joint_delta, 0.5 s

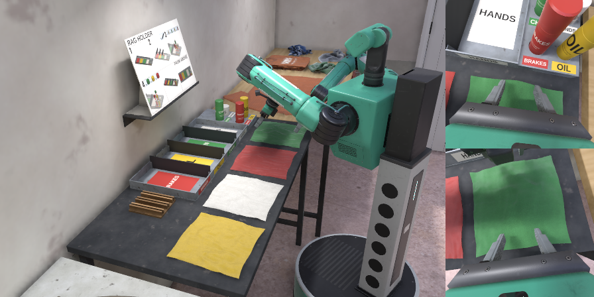R joints 97 38 -108 137 -124 70 -99, 450 -83 54, 41 20 -89, 43 -90 0, 63. L joints 112 4 -126 95 81 -68 119, 632 6 54, 45 22 -87, 44 -90 0, 62. Torso joints 553. Base. Camera -642 1429 922, 65 -59 -47, -69 -73 -3

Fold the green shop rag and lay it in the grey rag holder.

R483499489497473495505500 L489495492497491507508500 B500500500
